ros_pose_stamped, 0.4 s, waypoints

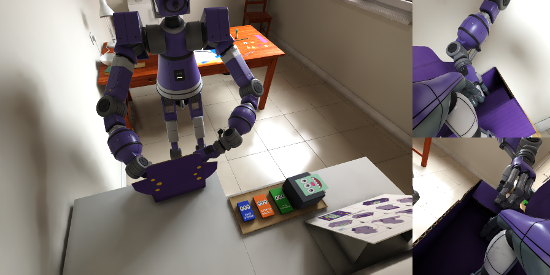R 495 -115 816, 1 0 -100, -11 99 0, 77, tips 16 0 124, 20 92 125, 4 92 124, -13 93 122. L 461 7 866, 9 -41 -91, -20 89 -42, 56, tips 15 -12 124, 21 -82 125, 4 -82 125, -12 -82 122. Base. Camera 979 -35 1644, -66 12 -75, 19 98 -1
right_pose: {position: {x: 0.4946, y: -0.1146, z: 0.8161}, orientation: {x: -0.057, y: 0.998, z: 0.001, w: 0.004}}
right_gripper: {position: 0.0766}
right_thumb: {thumb_x: 0.0158, thumb_y: 0.0004, thumb_z: 0.1241}
right_index: {index_x: 0.0205, index_y: 0.0917, index_z: 0.1248}
right_middle: {middle_x: 0.0044, middle_y: 0.0924, middle_z: 0.1241}
right_ring: {ring_x: -0.0128, ring_y: 0.0935, ring_z: 0.1220}
left_pose: {position: {x: 0.4613, y: 0.0074, z: 0.8658}, orientation: {x: -0.107, y: 0.971, z: -0.211, w: 0.024}}
left_gripper: {position: 0.0555}
left_thumb: {thumb_x: 0.0151, thumb_y: -0.0117, thumb_z: 0.1244}
left_index: {index_x: 0.0213, index_y: -0.0823, index_z: 0.1253}
left_middle: {middle_x: 0.0037, middle_y: -0.0822, middle_z: 0.1252}
left_ring: {ring_x: -0.0125, ring_y: -0.0823, ring_z: 0.1215}
base: {forward: 0.0000, left: 0.0000, turn_left: 0.000}

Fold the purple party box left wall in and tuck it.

right_pose: {position: {x: 0.4903, y: -0.1196, z: 0.7948}, orientation: {x: -0.056, y: 0.998, z: -0.023, w: 0.000}}
right_gripper: {position: 0.0769}
right_thumb: {thumb_x: 0.0149, thumb_y: 0.0017, thumb_z: 0.1243}
right_index: {index_x: 0.0207, index_y: 0.0922, index_z: 0.1256}
right_middle: {middle_x: 0.0037, middle_y: 0.0926, middle_z: 0.1254}
right_ring: {ring_x: -0.0127, ring_y: 0.0937, ring_z: 0.1220}
left_pose: {position: {x: 0.4633, y: 0.0093, z: 0.8524}, orientation: {x: -0.109, y: 0.987, z: -0.121, w: 0.008}}
left_gripper: {position: 0.0559}
left_thumb: {thumb_x: 0.0151, thumb_y: -0.0116, thumb_z: 0.1244}
left_index: {index_x: 0.0213, index_y: -0.0817, index_z: 0.1253}
left_middle: {middle_x: 0.0038, middle_y: -0.0826, middle_z: 0.1259}
left_ring: {ring_x: -0.0125, ring_y: -0.0828, ring_z: 0.1215}
base: {forward: -0.0001, left: 0.0001, turn_left: 0.000}
